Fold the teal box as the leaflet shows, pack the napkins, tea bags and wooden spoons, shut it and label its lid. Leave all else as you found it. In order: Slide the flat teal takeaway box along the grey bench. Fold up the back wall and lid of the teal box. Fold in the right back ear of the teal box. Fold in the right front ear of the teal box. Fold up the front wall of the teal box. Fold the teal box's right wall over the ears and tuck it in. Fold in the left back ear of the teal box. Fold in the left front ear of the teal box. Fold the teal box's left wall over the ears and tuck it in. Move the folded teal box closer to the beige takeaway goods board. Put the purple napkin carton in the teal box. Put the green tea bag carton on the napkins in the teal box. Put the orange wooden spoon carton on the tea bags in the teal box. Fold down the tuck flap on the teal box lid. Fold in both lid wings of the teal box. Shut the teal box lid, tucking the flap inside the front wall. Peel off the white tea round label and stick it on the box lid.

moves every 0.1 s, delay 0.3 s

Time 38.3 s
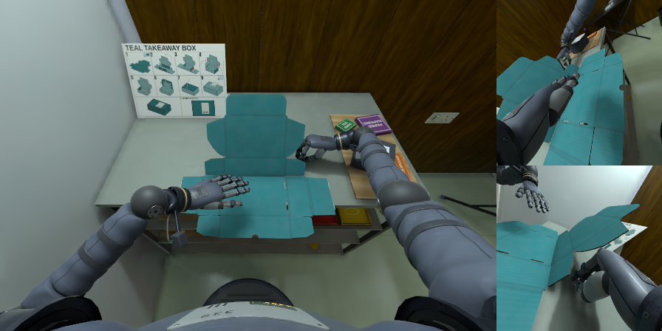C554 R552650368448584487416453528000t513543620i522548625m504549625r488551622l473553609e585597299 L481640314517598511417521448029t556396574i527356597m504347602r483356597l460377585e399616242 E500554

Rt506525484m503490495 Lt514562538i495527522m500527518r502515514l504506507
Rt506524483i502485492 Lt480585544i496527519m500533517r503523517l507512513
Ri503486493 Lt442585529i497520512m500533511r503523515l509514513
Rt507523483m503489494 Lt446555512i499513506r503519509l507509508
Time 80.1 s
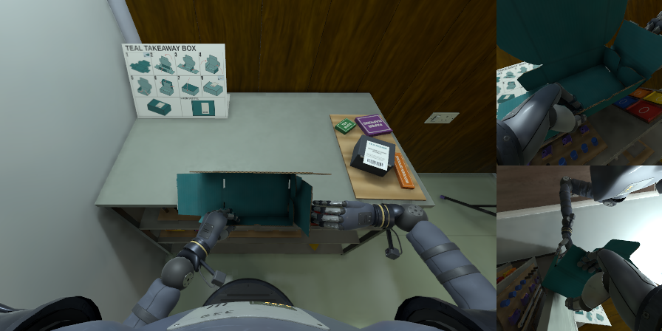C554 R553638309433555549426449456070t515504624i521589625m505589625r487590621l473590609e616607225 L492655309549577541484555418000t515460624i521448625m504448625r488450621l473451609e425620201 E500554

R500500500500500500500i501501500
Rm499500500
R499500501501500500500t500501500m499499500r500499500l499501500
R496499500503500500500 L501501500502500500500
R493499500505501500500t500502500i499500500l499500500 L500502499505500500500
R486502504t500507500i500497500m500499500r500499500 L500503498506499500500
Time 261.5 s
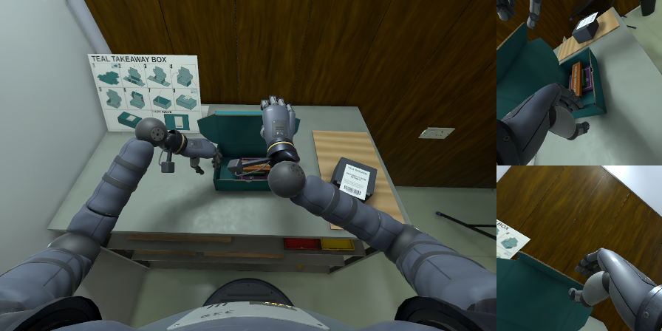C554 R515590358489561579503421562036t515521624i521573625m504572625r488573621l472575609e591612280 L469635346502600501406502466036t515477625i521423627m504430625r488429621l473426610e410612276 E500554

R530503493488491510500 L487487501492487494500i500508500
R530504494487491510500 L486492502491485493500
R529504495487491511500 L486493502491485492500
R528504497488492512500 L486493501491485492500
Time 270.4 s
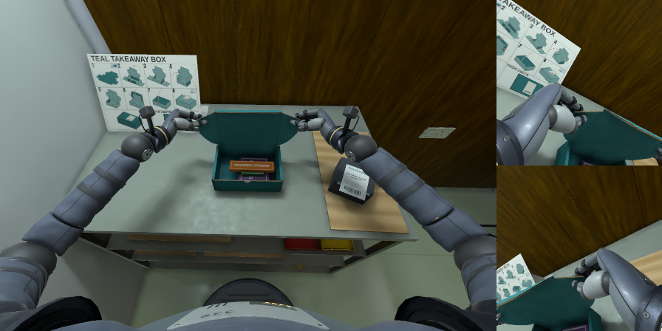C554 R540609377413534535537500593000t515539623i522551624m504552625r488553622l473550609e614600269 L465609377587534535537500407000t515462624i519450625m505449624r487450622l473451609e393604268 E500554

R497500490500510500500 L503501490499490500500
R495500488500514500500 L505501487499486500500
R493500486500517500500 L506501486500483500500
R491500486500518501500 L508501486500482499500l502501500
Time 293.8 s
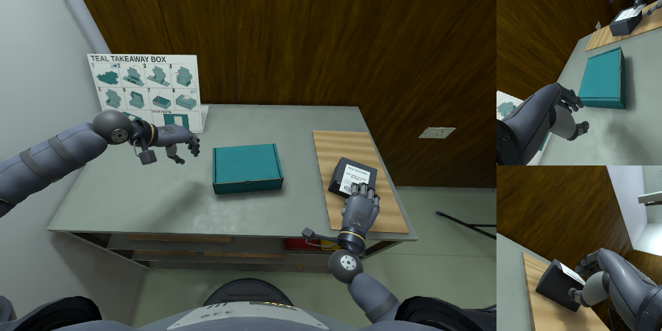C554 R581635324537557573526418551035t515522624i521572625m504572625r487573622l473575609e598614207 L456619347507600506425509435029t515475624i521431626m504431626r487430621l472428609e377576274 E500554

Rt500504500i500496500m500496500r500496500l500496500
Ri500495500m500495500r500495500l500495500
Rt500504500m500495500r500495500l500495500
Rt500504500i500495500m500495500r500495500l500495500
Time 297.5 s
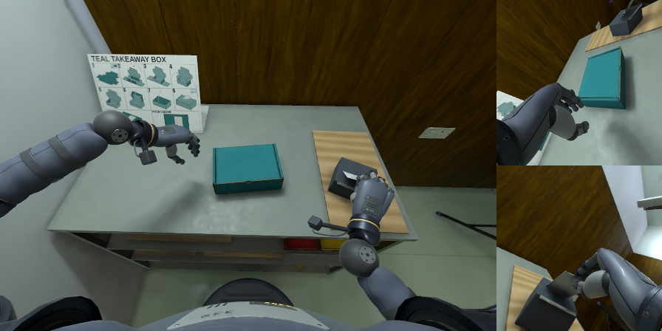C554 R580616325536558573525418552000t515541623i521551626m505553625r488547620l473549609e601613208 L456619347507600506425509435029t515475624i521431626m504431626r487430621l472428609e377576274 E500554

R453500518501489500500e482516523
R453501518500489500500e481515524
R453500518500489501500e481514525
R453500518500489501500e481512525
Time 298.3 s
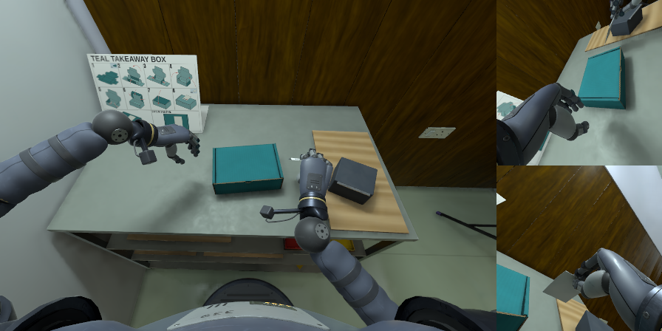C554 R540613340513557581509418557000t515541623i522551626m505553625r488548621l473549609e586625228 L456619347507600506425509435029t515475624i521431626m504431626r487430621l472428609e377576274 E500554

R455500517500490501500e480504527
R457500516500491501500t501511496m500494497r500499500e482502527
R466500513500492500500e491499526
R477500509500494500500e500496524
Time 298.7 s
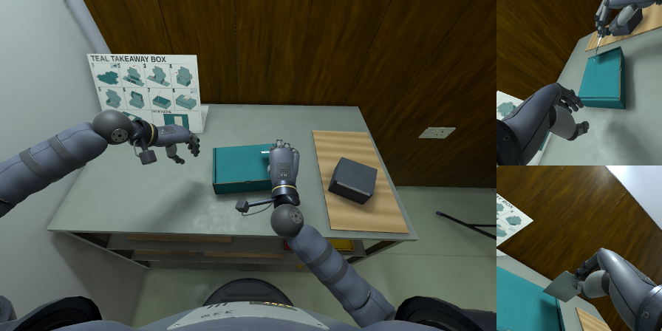C554 R516613349499557582499418557000t515541623i522551626m505553625r488548621l473549609e575629243 L456619347507600506425509435029t515475624i521431626m504431626r487430621l472428609e377576274 E500554

R490500504e503497514
R498500501e502499505
hold
hold
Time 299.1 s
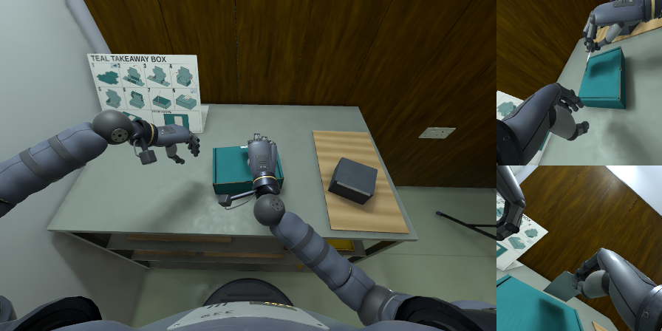C554 R505613353492557582494418557000t515541623i522551626m504552625r488547621l473549609e572629251 L456619347507600506425509435029t515475624i521431626m504431626r487430621l472428609e377576274 E500554

R500507501
R501515502
R501518497
R501518491 L501500501500501500500t500496500i500506499m500505499r500504500l500504500
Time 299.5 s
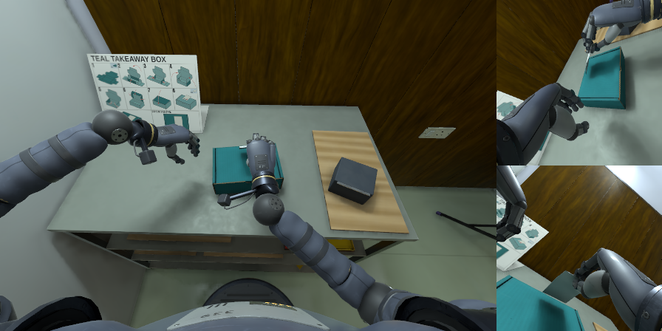C554 R505614353492557582494418557000t515541623i522551626m504552625r488547621l473549609e573628253 L456619347507600506425509435029t515475624i521431626m504431626r487430621l472428609e377576274 E500554

R501519489 L508501503500503500500t500495500m500506499l500505500
R501519489 L516503507501505499500i500506500m500506500r500504500l500505500
R501519489 L526505512501509498500t500496500i500504500m500505500r500504500l500505500e516508520
R502519489 L534506516501512498500t500497500r500504500l500504500
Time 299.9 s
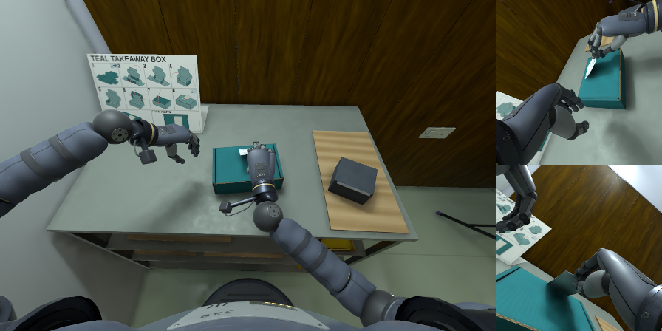C554 R505622351492557582495418557000t515541623i522551626m504552625r488547621l473549609e573629249 L457619348507600506424509436025t515474624i521434625m504434625r487432621l472430609e377576274 E500554

R502518490 L539507518502513497500t500497500r500504500
R501515491 L540508518502513497500t500495498i500503499m500502499
R500508495 L539507518502513497500t500498500i500501500m500500501
R500503498t501511496m500494496r500498499 L538507518502513497500t500496499i500502500m500501500
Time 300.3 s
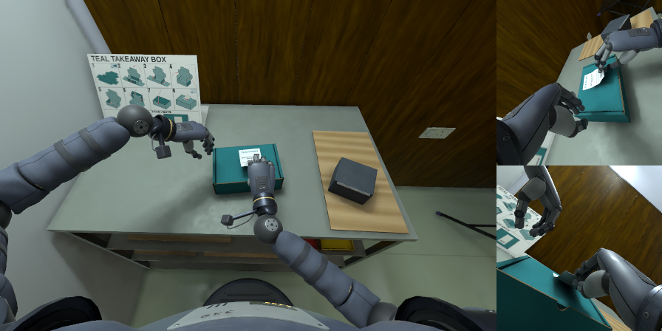C554 R506630346492557582495418557000t515541623i522551626m504552625r488547621l473549609e574629243 L469621353511599506416512448014t515469624i521439625m504439625r487437621l472436609e384580282 E500554

L538508517502512497500t501490497i500504499m500503499
L537508516502512497500t500501501i500499501m500499500
L532511511501509498500
Rm501495498r501497498 L526515504501505498500m500498501
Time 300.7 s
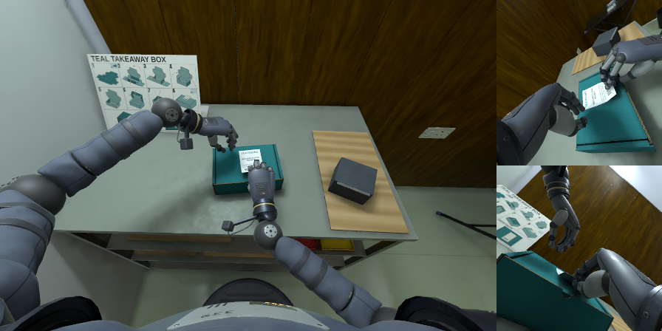C554 R506633344492557582494418557000t515541624i522551626m504552624r487549622l473549609e575629241 L487625361517598505408517466009t515464623i521441625m504440625r487439621l472437609e399585294 E500554

L517517500
L510516499
L504514499
L501512499
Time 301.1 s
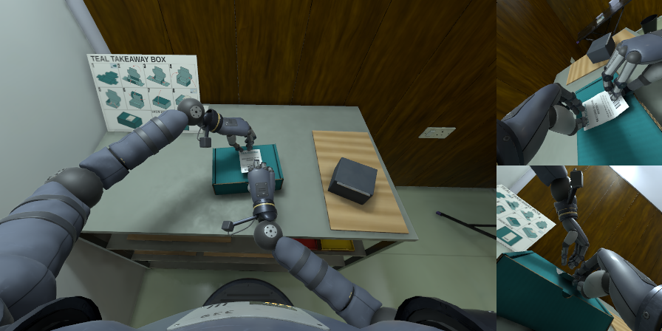C554 R506633344492557582494418557000t515540624i522551626m504552624r488548621l473549609e575629241 L500630365521598504405521477011t515466624i521440626m504439626r487439621l472437609e413589301 E500554

L500510499
hold
Lt499503501
Lt499504501
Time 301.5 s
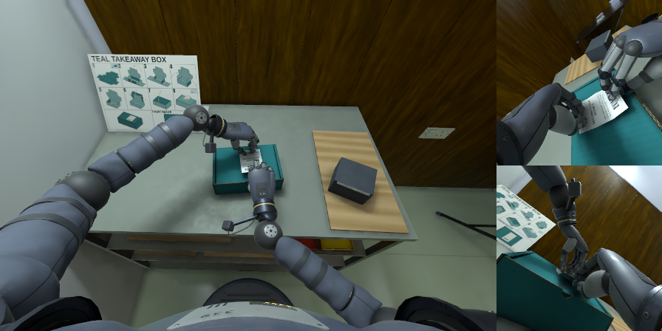C554 R506633345492557582494418557000t515540624i522551626m505552625r488548621l473549609e575629242 L502634365521598505405522477010t515465624i521440626m504440626r487439621l472437609e416592301 E500554

Rt500509497i499492497m500496498r500499500
R500499501t500503499i500497499m500499499 Lt499504501
R500497502t500499500i500501500m500501500r500501500l500501500
R500496502t500498500i500502500m500502500r500502500l500502500 Lt499505501
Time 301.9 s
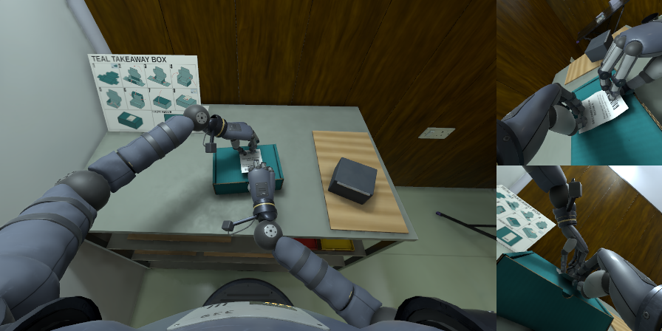C554 R506633345492557582494418557000t515540624i522551626m505552625r488548621l473549609e575629242 L502634365521598505405521477010t515465624i521440626m504440626r487439621l472437609e416592301 E500554

R501496503499500500500t500500499i500501500m500501500r500501500l500501500
R501496505497500500500t500499500i500501500m500501500r500502500l500502500
R500495505494500500500t500496500i500504500m500504500r500504500l500504500
R500496506489500499500t500489500i500512500m500509500r500510500l499517501e497500509 Lt499505502
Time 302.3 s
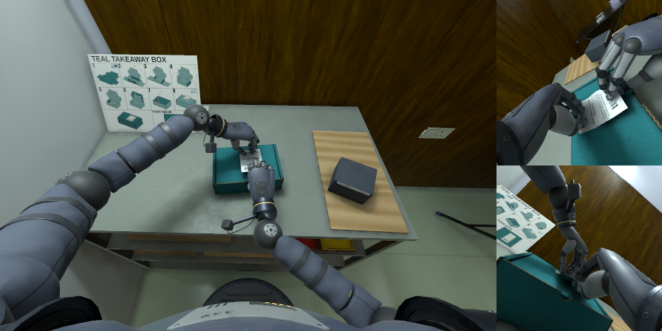C554 R506632345492557581494418557000t515538624i522553626m505553625r488549621l473550609e575629242 L502634365521598505405521477011t515465624i521440626m504440626r487439621l472437609e416592302 E500554

R501497507485500498500t500488501i500510500m500508501r500508500l499514500e497500514
R500498506483500498500t500490501i499506500r500510501l500508499e495500517 Lt499506502e499500500
R500500506482500499500t499493501r500507501l500502499e495498520
R499501505482500499500m499501500l500501500e498496527
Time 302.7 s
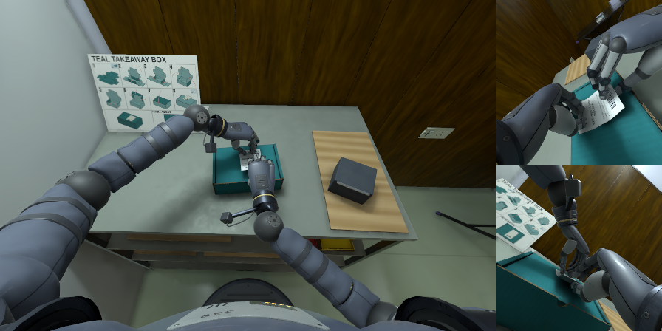C554 R506630347493567574494426567013t515532624i522560626m505560624r488555621l472561610e574629244 L502634366521598505405521477011t515466624i521440626m504440626r487439621l472437609e416592302 E500554

R500501504482500498500t500499500e501494532
R500501502482499498500t500501500e499494529 L499510500
R500501500484499498500e498493525 Lt499507501
R500500496488500499500t499501500 Lt499507501
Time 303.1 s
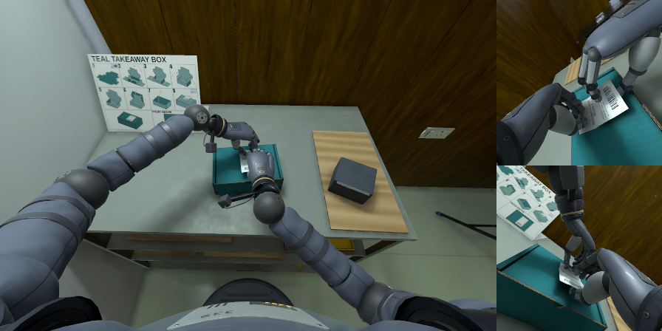C554 R505630348495584554492446584024t515524625i521563626m504563625r488564622l472565609e572628253 L502634365521598506405521477011t515466624i521440626m504440626r487439621l472437609e416591302 E500554

R501500492493500500500t499501500
R502499490498500500500t500504500 Lt498508502
R503499489501500500500t500504500
R508495492504500500500
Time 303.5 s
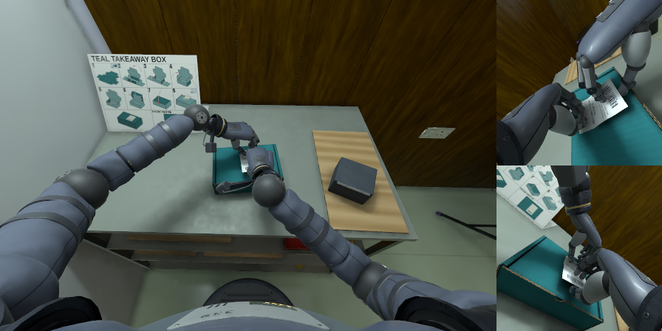C554 R506631345496594535491465593022t515526625i521563626m504563625r488564622l472566609e572626263 L502634365521598505405521477011t516465624i521440626m504440626r487439621l472437609e416591302 E500554

R516491497507500501500t500497500i500504500m500504500r500504500l500504500e520498492 Lt499509502
R527489504507497501500t500488500i500513500m500513500r500511500l500512500e535492495
R537489509505492501500t500480500i500520500m500516500r500517500l500520500 L500509500499500501500
R544489512503489501500m500516500 L502507500498500504500
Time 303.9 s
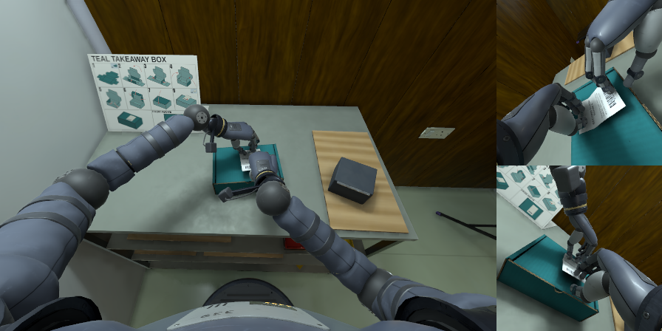C554 R508629341496592539491461592018t515530625i521563626m504563625r488564622l472566609e574626260 L502634366521598505405522477011t515465624i521440626m504440626r487439621l472437609e416591302 E500554

R549490515502487501500r500510500 L503504500498500507500t498509502
R551489517502486501500 L506499500497500511500t499509502
R550489516502486501500l500501500e565448497 L507495499497500514500
R549489515502486501500 L506493490498500510500t500502500
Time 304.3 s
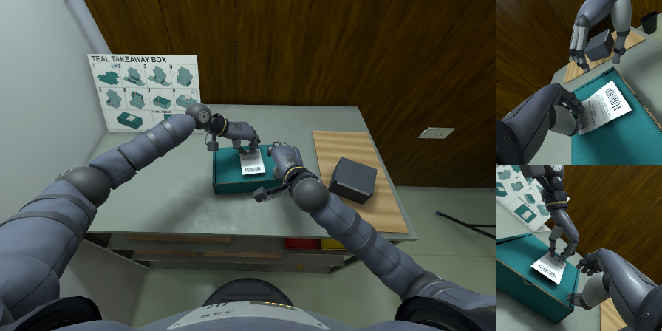C554 R525624345489589544480455587056t515511625i521583626m504581625r488581622l472586609e593620258 L503634365517598504404518477012t515467624i521440626m504440626r487439621l472437609e416590303 E500554

R548489513502487501500 L504495479499500505500t501495499
R538490510502490501500 L502500476t501493499
R525493508501493501500 L501505479t501494499
R513497505500496501500 L500511488
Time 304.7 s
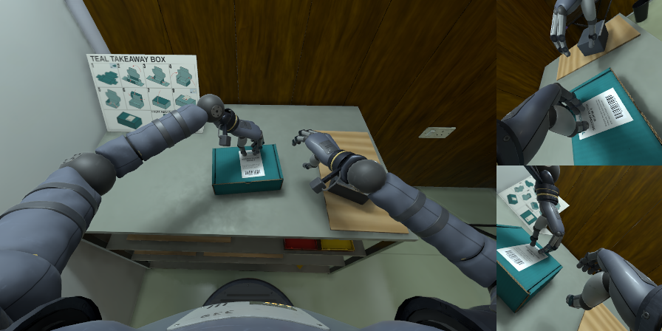C554 R546619351479588543462452579059t515509625i521584626m504584625r488584622l472587609e621599256 L504632362501600500403501477019t514473626i521440626m504440626r487439621l472437609e420584307 E500554

L501512496
R500502500500500500500 L501501499
L500493497499500501500
L501490488
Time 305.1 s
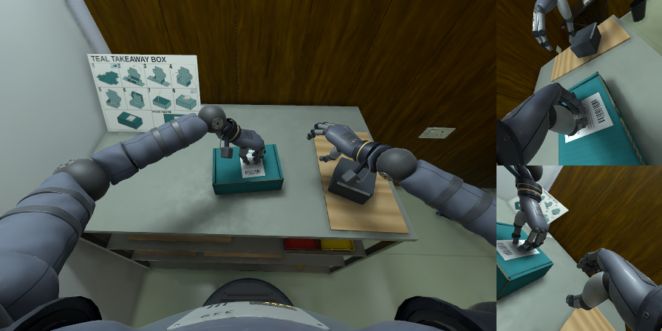C554 R556616354474587543456450575059t515509625i521584626m504584625r488584622l472587609e632582256 L505635355501600500403501476012t515467625i521440626m504440626r487439621l472437609e417586305 E500554

L502493478
L502501477
R500499499 L502507483
L501511491
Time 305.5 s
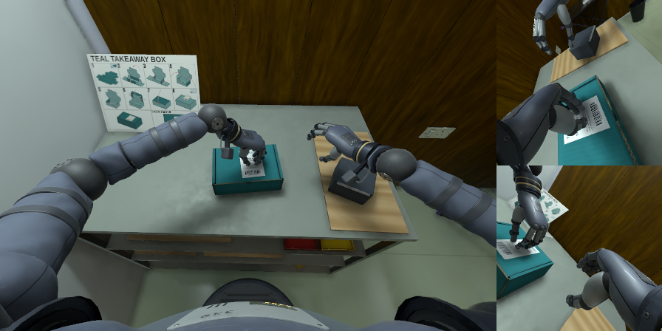C554 R556617354474587543456450575059t515509625i521584626m504584625r488584622l472587609e631582255 L506632351500600500403500476012t515467625i521440626m504440626r487439621l472437609e416586304 E500554

L500511497500500500500
L500500500
L499489500e497493503
L497477501e494487505
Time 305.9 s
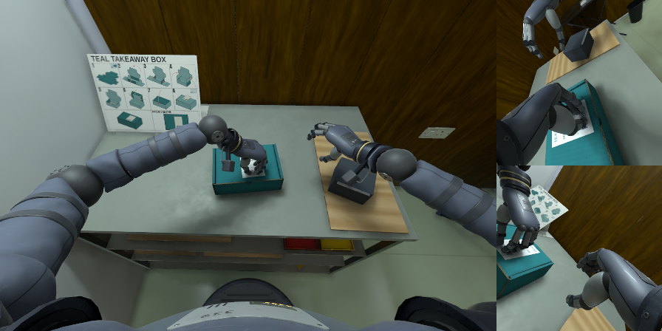C554 R556616354474587543456450575059t515509625i521584626m504584625r488584622l472587609e632582256 L506635345500600500403500476012t515467625i521440626m504440625r487439621l472437609e414588302 E500554

L493472500500498499500t500503500i500497500m500496500r500497500l500497500
L481475499500495499500t500512500i500488500m500488500r500489500l500489500
L467481498501492499500t500520500i500481500m500485500r500486500l500484500
L458486498501490498500t500520500i500480500m500481500r500482500l501483500
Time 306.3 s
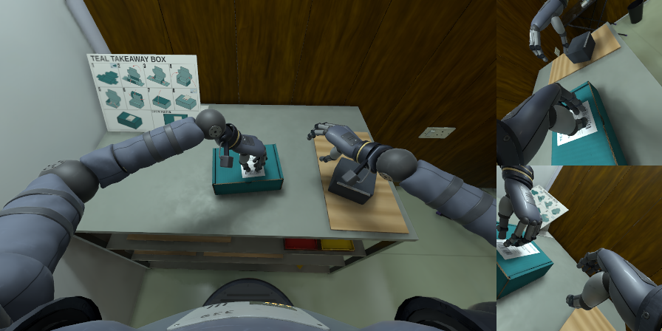C554 R556616354474587543456450575059t515509625i521584626m504584625r488584622l472587609e632582255 L505629345500600500403500476012t515467625i521440626m504440626r487439621l472437609e412585303 E500554

L454490497501489498500m500486500r500486500
L453492497500488498500i500494499r500491500
L453492497500488498500r500496500l500497500
L453492497501489498500l500497500
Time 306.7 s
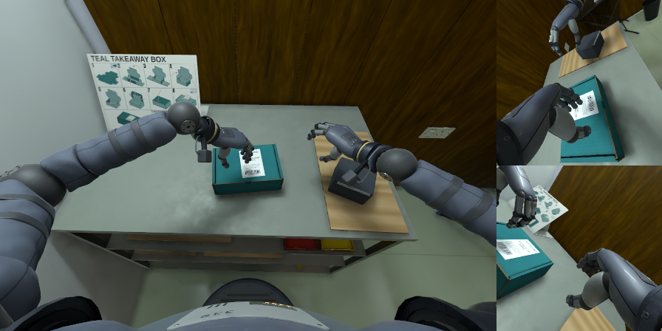C554 R556616354474587543456450575059t515509625i521584626m504584625r488584622l472587609e632582256 L491621344502600502407503464052t515487625i521419626m504421626r487421621l472418609e400582298 E500554

L453491497501489499500
L454492497501489499500
L457493498501489498500e475480469
L466494498500492498500
